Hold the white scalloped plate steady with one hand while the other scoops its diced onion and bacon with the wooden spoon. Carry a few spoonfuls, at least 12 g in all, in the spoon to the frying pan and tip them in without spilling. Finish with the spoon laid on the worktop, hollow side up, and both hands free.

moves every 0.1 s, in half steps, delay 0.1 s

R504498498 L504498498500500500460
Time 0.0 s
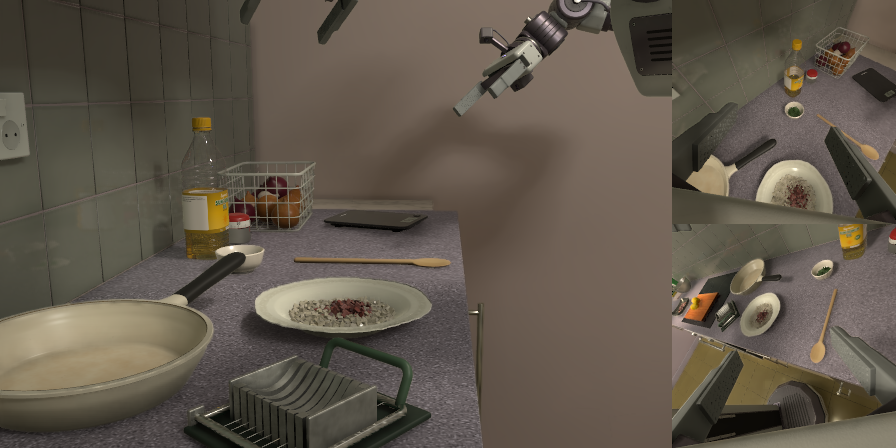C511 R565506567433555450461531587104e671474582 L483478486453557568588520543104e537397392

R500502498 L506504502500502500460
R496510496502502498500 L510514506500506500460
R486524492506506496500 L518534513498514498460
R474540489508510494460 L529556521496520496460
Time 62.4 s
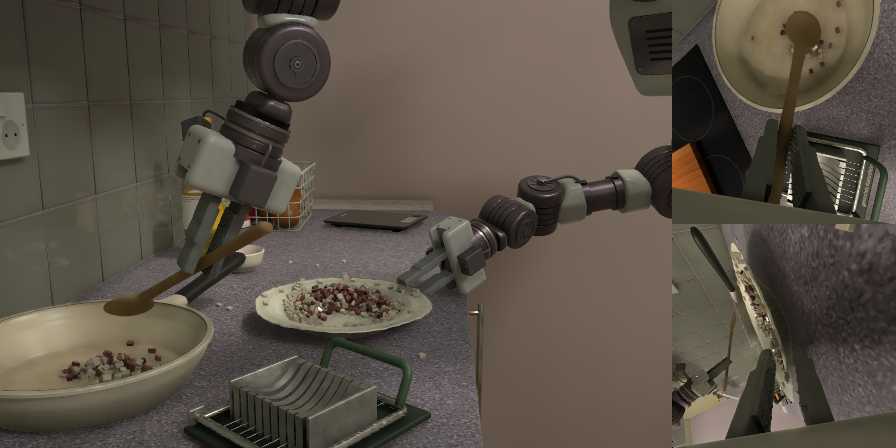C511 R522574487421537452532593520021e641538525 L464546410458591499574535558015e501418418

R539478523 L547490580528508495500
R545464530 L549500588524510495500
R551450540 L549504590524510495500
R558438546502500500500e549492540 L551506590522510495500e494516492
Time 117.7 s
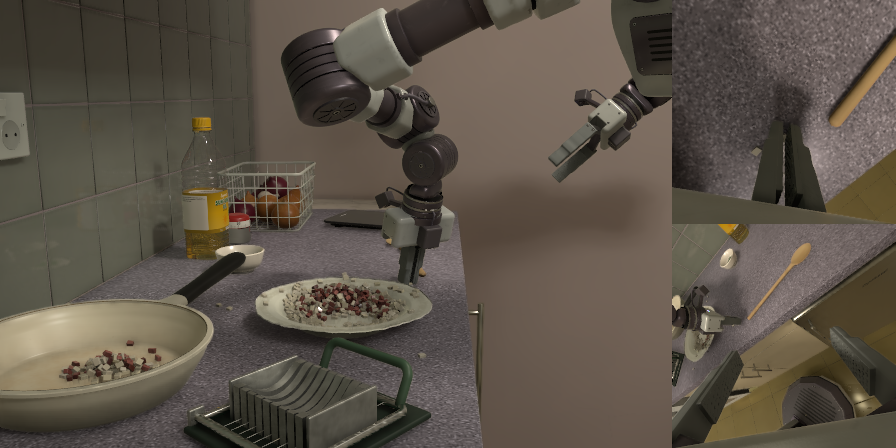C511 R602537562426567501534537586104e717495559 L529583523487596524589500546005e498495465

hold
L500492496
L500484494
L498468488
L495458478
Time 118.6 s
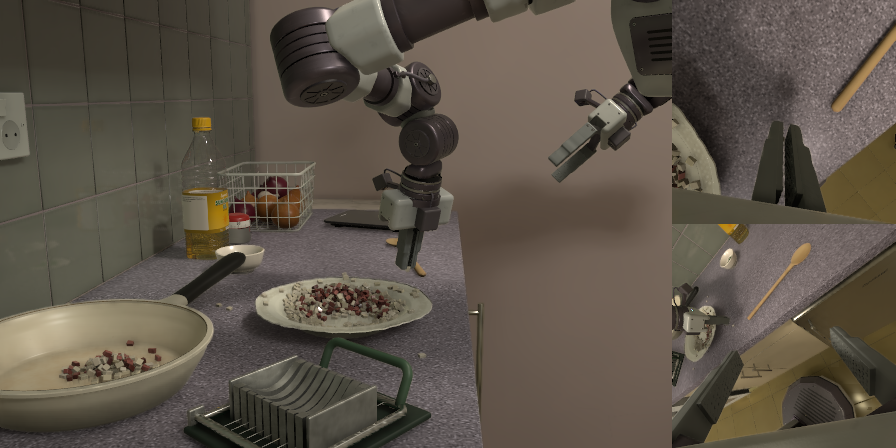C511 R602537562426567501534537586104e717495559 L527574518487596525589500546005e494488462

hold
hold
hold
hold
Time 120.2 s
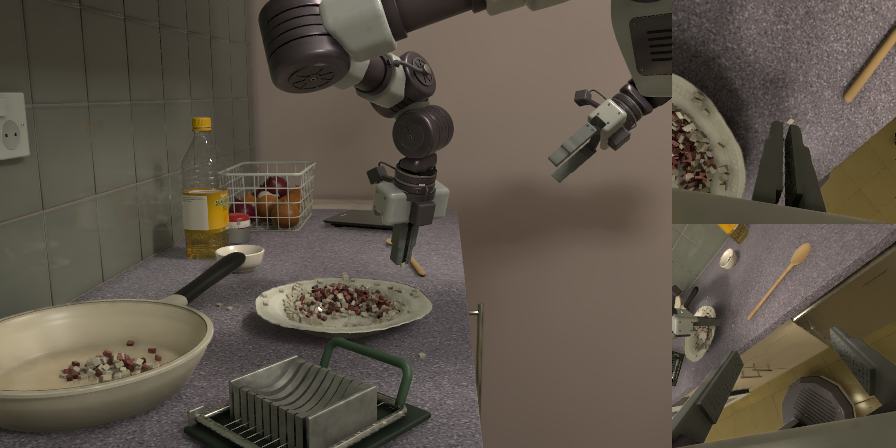C511 R602537562426567501534537586104e717495559 L524571512487596527590500543005e491484453

L447484420514520504500
L443484412516522505500
L443488416516522503500
L451502428514520504500
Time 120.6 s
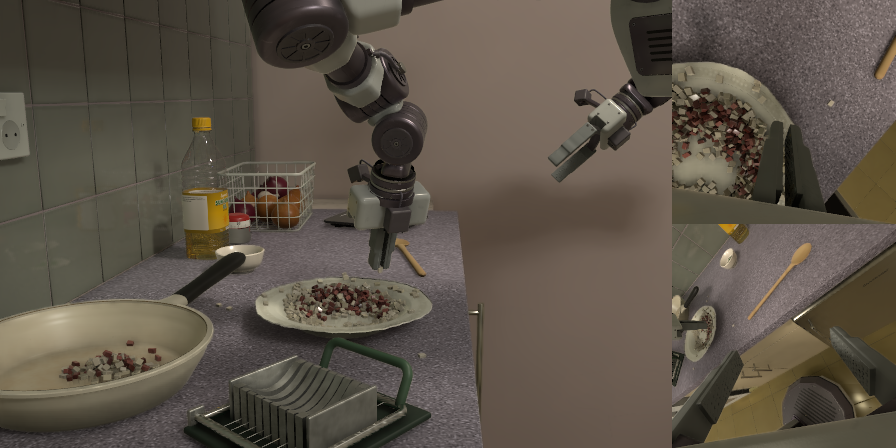C511 R602537562426567501534537586104e717495559 L514569497489593536595499531005e491476423

L458520441512518504500
L468536455508514504500
L477540465506510504500
L485534475504506502500
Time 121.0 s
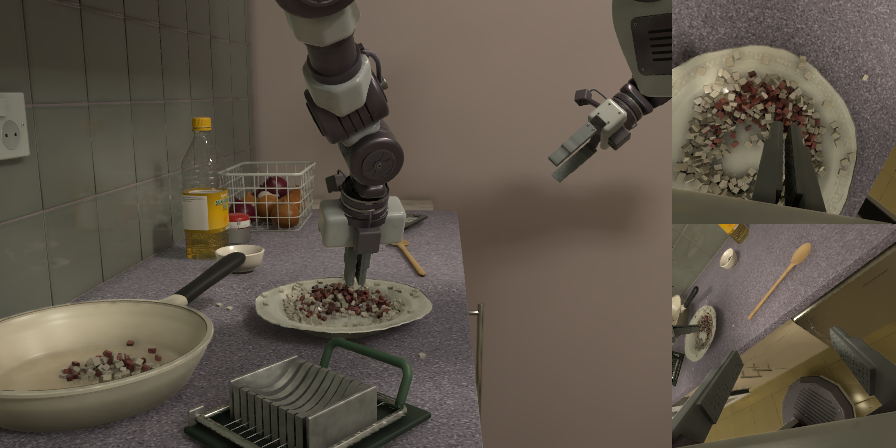C511 R602537562426567501535537586104e717495559 L505572484492589544598500519005e495467406

L489522480504504502515
L496510490
hold
hold
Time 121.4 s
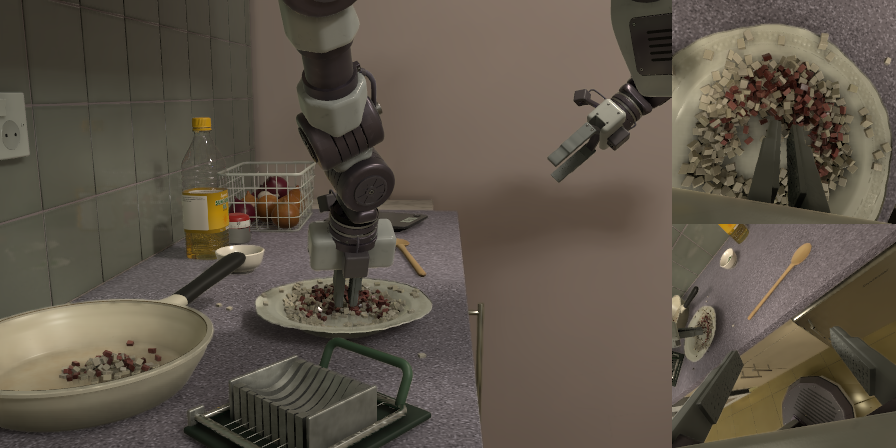C511 R602537562426567501535537586104e716495559 L502577480492588546599500516013e496468405

hold
L506492504
L510482510498502500500
L517466521496504500500
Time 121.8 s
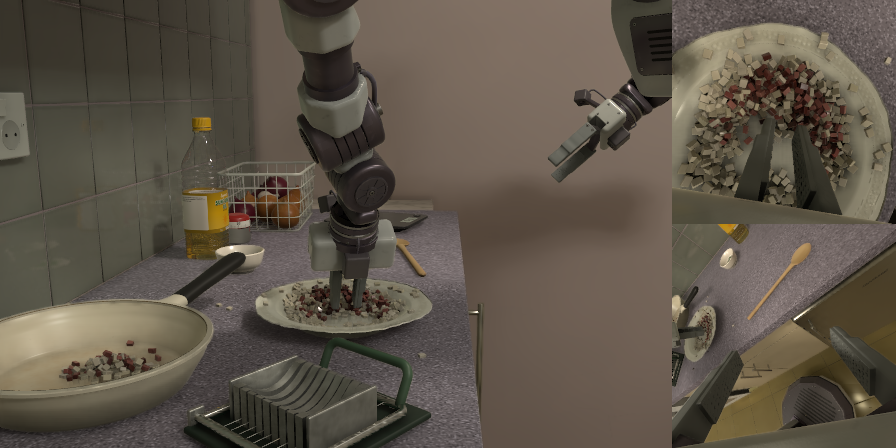C511 R602537562426567501535537586104e716495559 L503577481492588546599500516020e496468405

L525456533494506500500
L540454551492508498500
L550460568488512498500
L557476578486514498500
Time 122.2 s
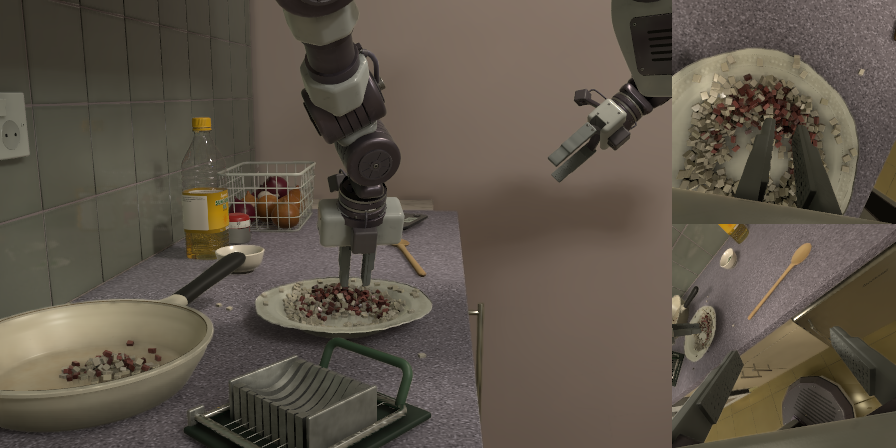C511 R602537562426567501535537586104e717495559 L507570487494590544599500512020e495468407

L557492584484514501500e472554625
L561504584484514501500e479552645
L559510584486514500500e489544648
L550524568488512500500
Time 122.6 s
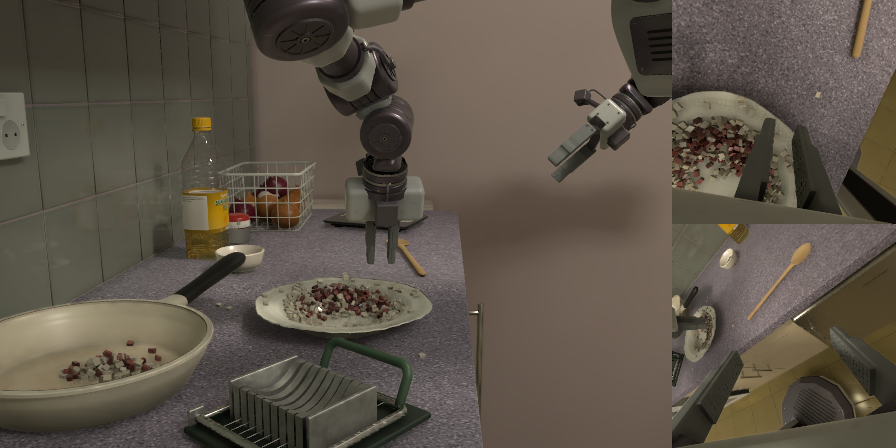C511 R602537562426567501535537586104e716495559 L518567504499594535600501503020e490477429

L540530553490510500500
L527528531
L517520517496502498500
hold
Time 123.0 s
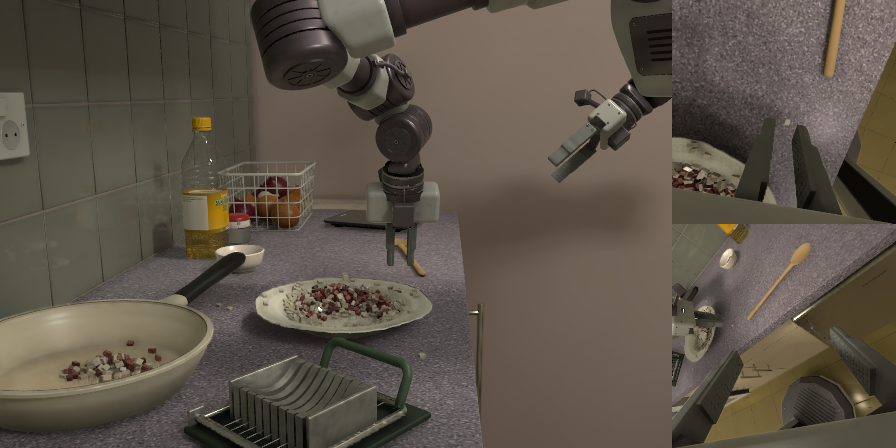C511 R602537562426567501535537586104e717495559 L526573515501596529600501496020e491484448

L504504500500502500500
hold
hold
hold
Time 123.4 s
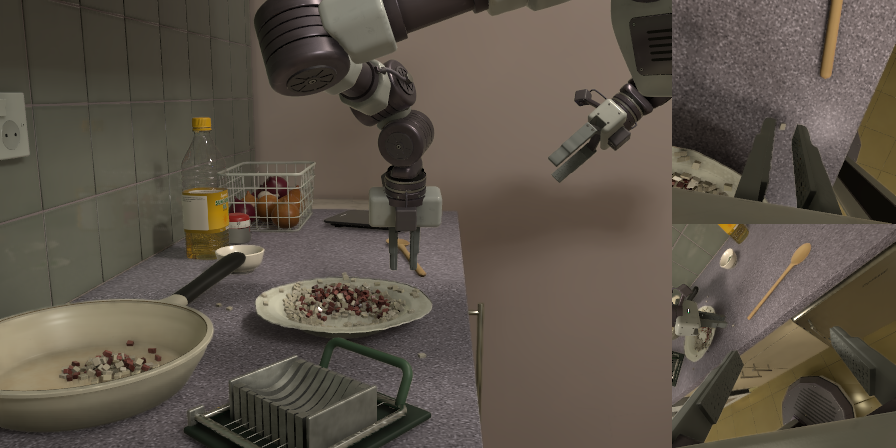C511 R602537562426567501535537586104e717495559 L527574516501596528600500495020e491486450

L500508500500498500500
L500518500498498500500
L502530498498496500500
L504534498498496500500
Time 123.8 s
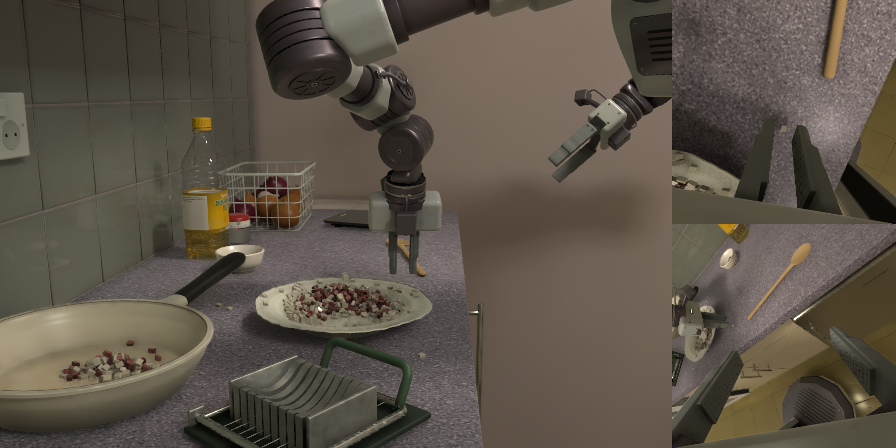C511 R602537562426567501535537586104e717495559 L527577516501596527600500496020e492487451

L504532498498496500500
L504524500500498500488
L502516500500498500500
L502508498
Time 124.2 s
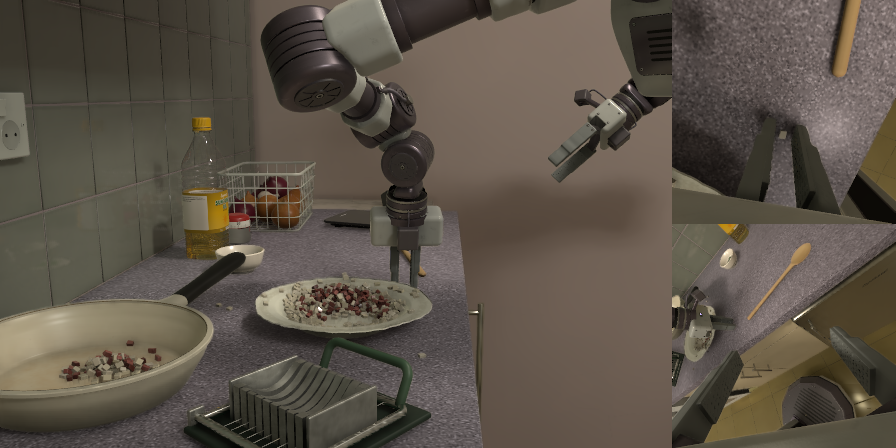C511 R602537562426567501535537586104e717495559 L528583516500597526600500498016e493490452

L500502500
hold
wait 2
L500494498
L500484496
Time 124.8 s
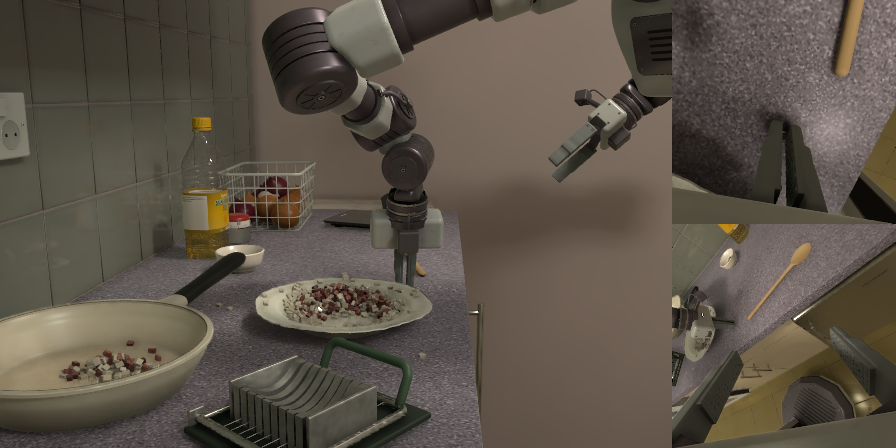C511 R602537562426567501535537586104e717495559 L528583516500597526600500499007e493491452

L498470490
L495458484
L491454476
L491460470
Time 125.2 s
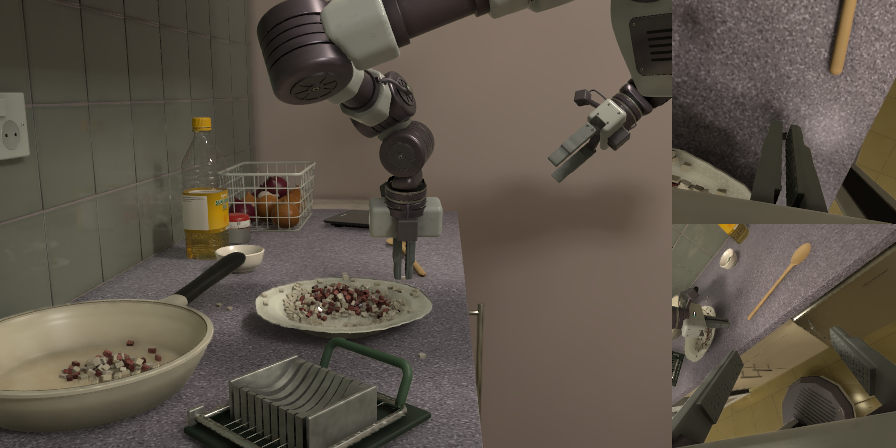C511 R602537562426567501534537586104e717495559 L527577514500597526600500499007e492488450

L491470472
L495482480
hold
hold
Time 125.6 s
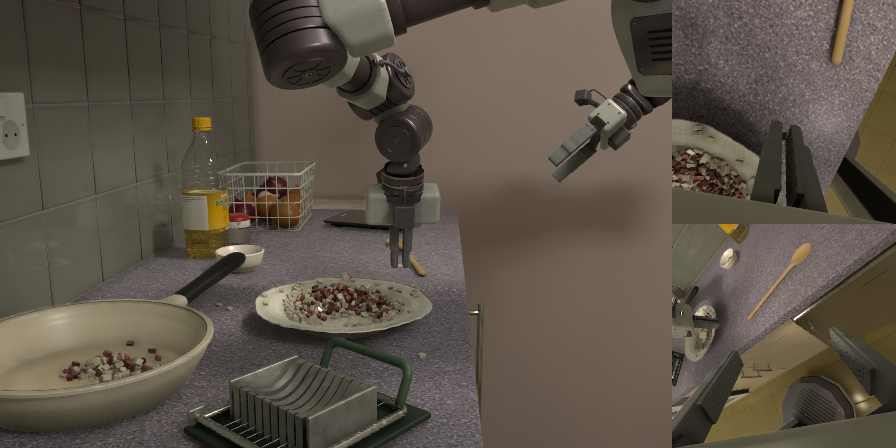C511 R602537562426567501535537586104e717495559 L525572510500597526600500499007e490484446

L500498500
hold
hold
hold
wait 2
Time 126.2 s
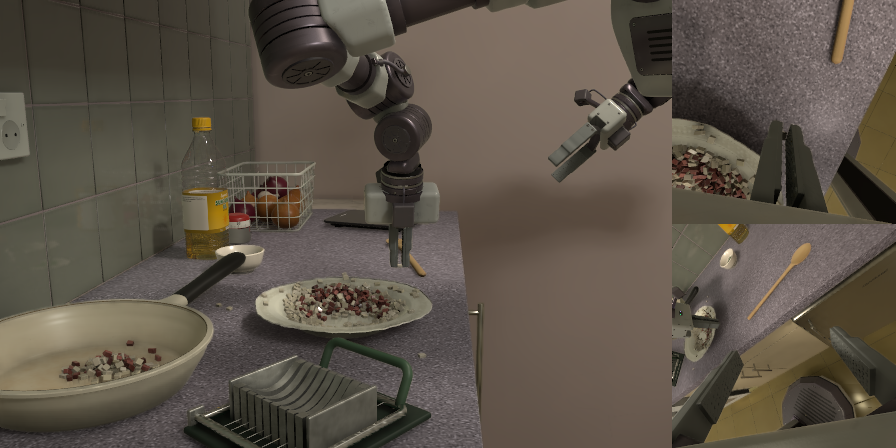C511 R602537562426567501535537586104e717495559 L525572510500597526600500499007e490483445

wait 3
L502498498
hold
L500498496
L494496488502498500500
L485494476502496500500
L470490455506492500500
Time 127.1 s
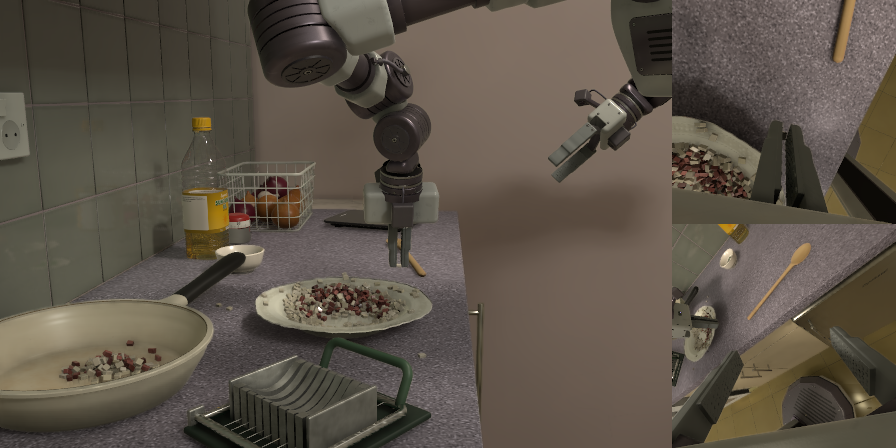C511 R602537562426567501535537586104e717495559 L524572509500596527600500500007e490483444

L456486435508490500500
L443482416510488502500
L439484410510486502500
L441498416510486500500
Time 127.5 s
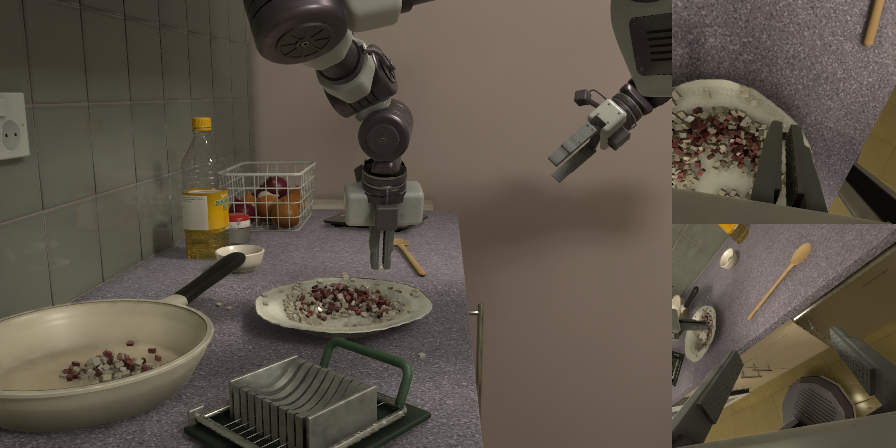C511 R602537562426567501534537586104e717495559 L515569496497595531600501507007e490477426

L447518428508488500500
L458536443506492502500
L471542459506494502500
L483536475504496500500
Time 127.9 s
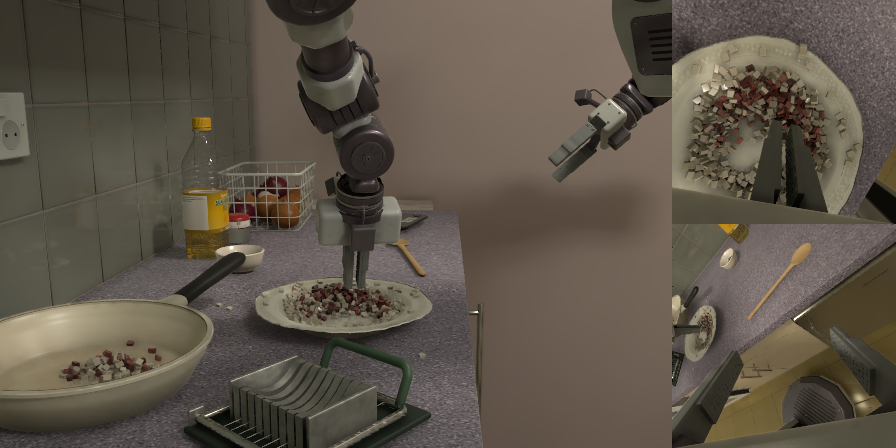C511 R602537562426567501535537586104e717495559 L505573483495593536599500514007e494469409

L489526482502496500513
hold
L502504494
hold
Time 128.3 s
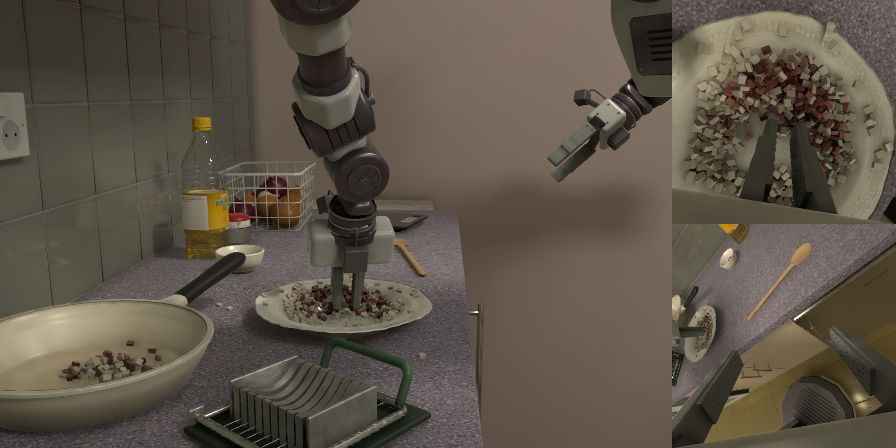C511 R602537562426567501535537586104e716495559 L503578480494593537599500516019e495469408

L502496498
L506488494
L511476484500498500500
L521458467498496500500
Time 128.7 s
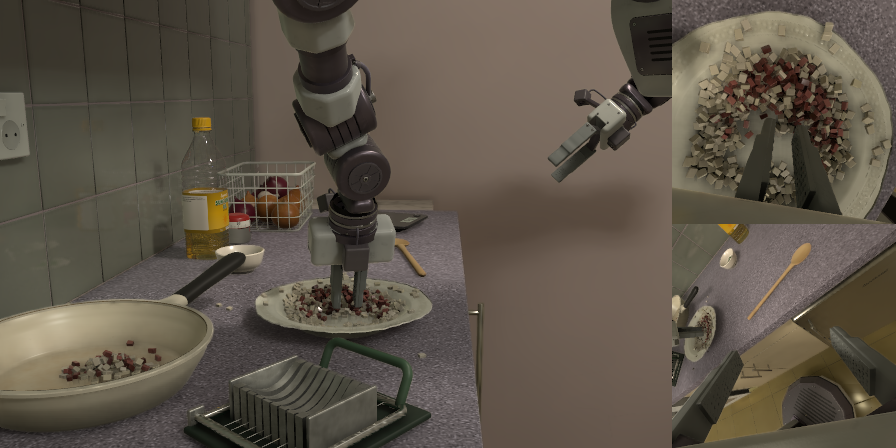C511 R602537562426567501535537586104e717495559 L503577479494593537599500516020e495468407

L530448449494494498500
L546452426492492498500
L557470408490490498500
L564488396490490496500e526460455
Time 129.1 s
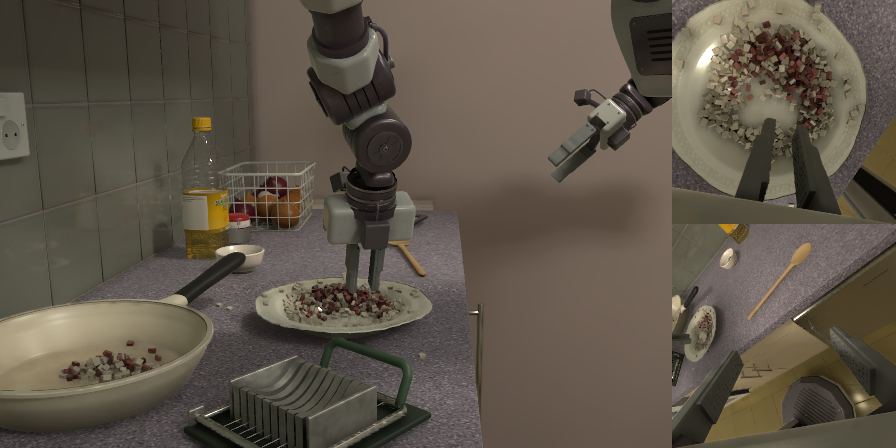C511 R602537562426567501535537586104e717495559 L510568468493594533598500521020e498460400

L564500396490490496500
L557512406490490496500
L547522420492492498500
L532524447494494498500
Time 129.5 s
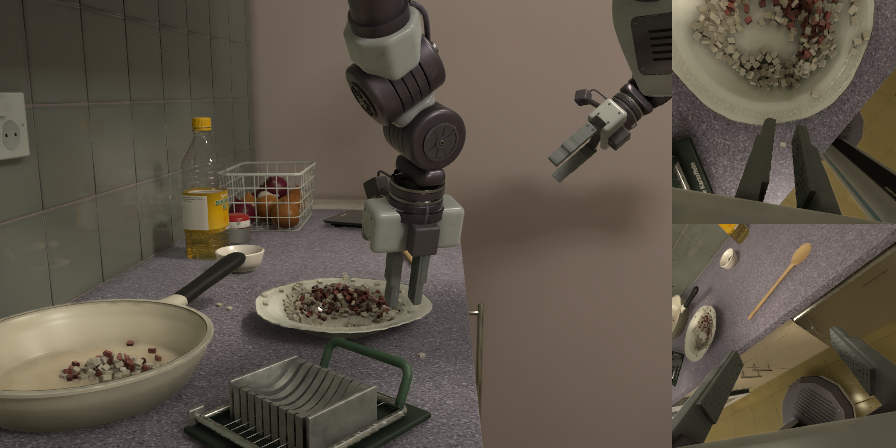C511 R602537562426567501534537586104e717495559 L521569449493596525596500528020e503453393

L521518469
L512508486498498500500
hold
hold
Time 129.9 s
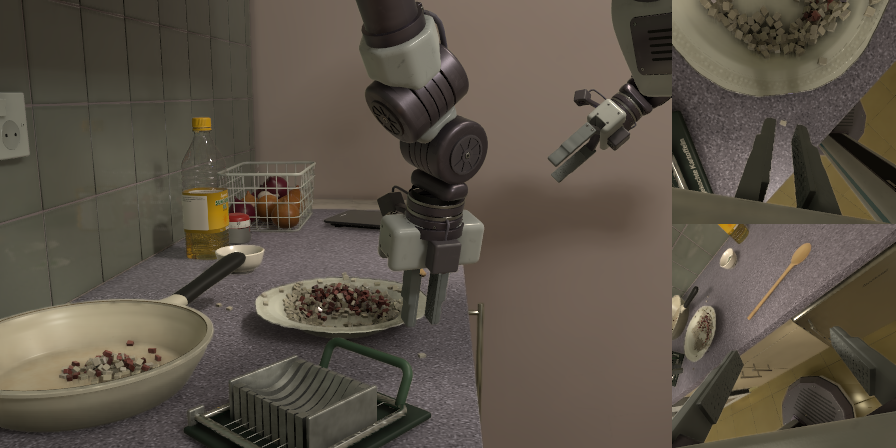C511 R602537562426567501535537586104e716495559 L525572443493597523595500530020e502454393

hold
hold
L500502500
L502508500500502500500
L502516502
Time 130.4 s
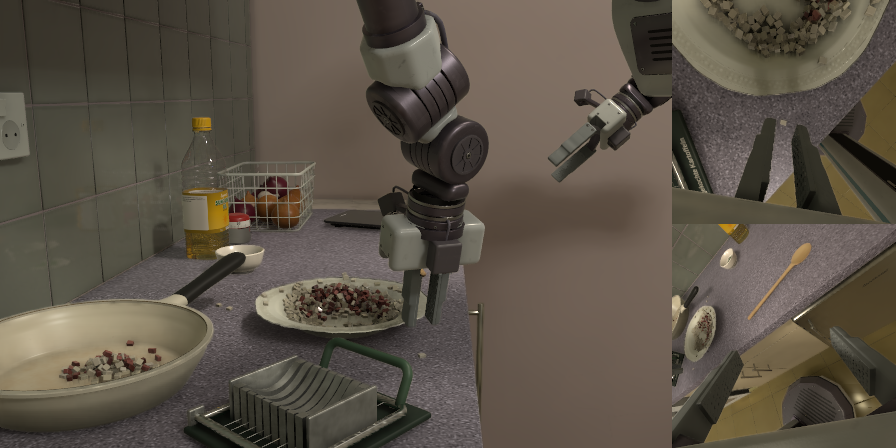C511 R602537562426567501535537586104e716495559 L525572443493597523595500530020e502454393

L504524500500504500500
L504530502500504500500
L504534502500504500500
L502536504500504500500
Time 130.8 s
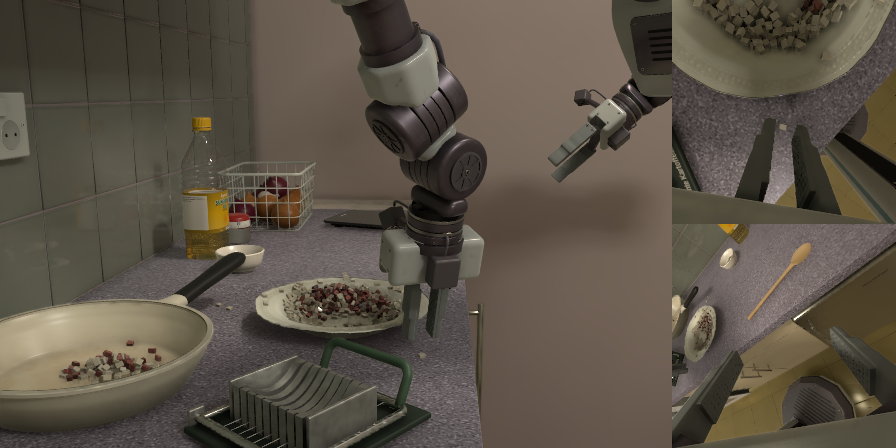C511 R602537562426567501535537586104e716495559 L525577444493597523596500527020e501458395

L504530500500504500500
L502522500500504500489
L502514500
hold
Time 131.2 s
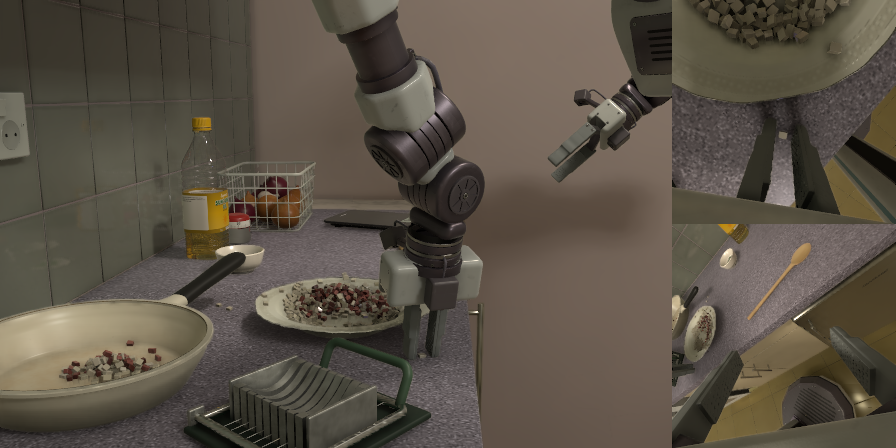C511 R602537562426567501535537586104e716495559 L525583444494597523597500525016e499463398

L502504500
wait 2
L502500500
L502492500
L502478500
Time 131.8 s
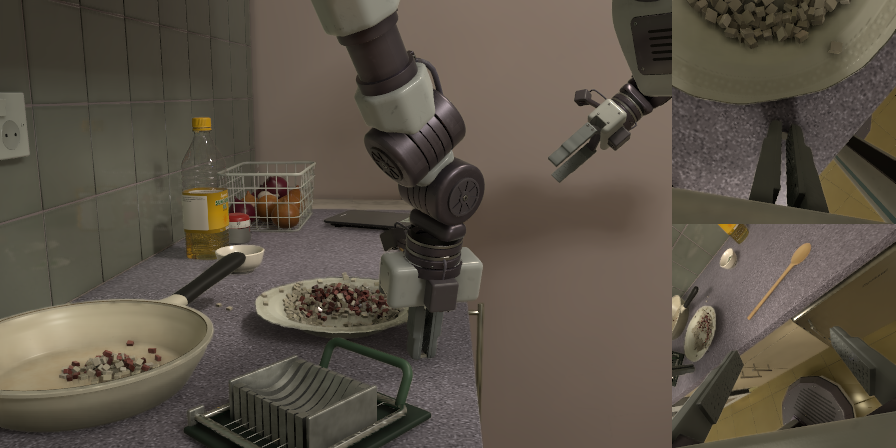C511 R602537562426567501535537586104e716495559 L525583444494597523597500525008e499464399

L502454498
L502438498
L504442498
L504460498
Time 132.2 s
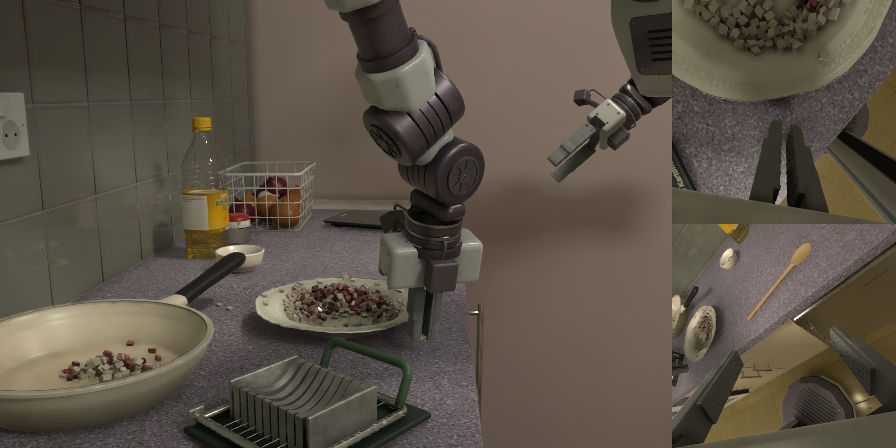C511 R602537562426567501535537586104e716495559 L525576444494597523597500525008e501458395

L502480500
hold
hold
L502500498
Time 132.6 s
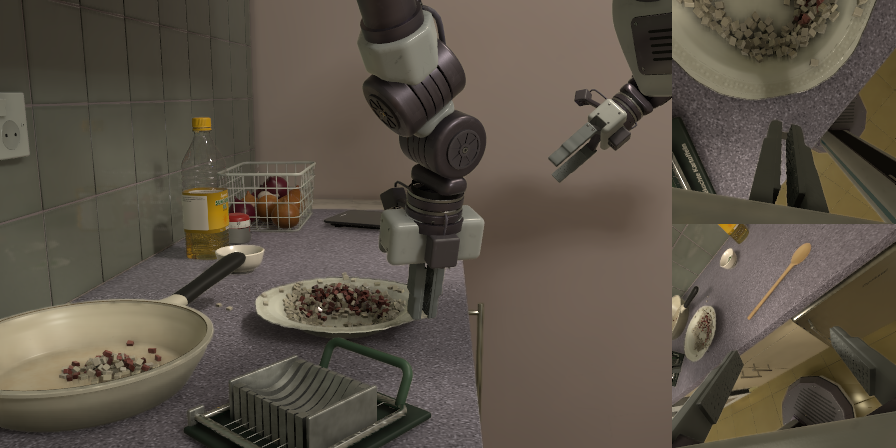C511 R602537562426567501535537586104e716495559 L525571444494597523597500525008e502453393

hold
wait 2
L504498498
hold
hold
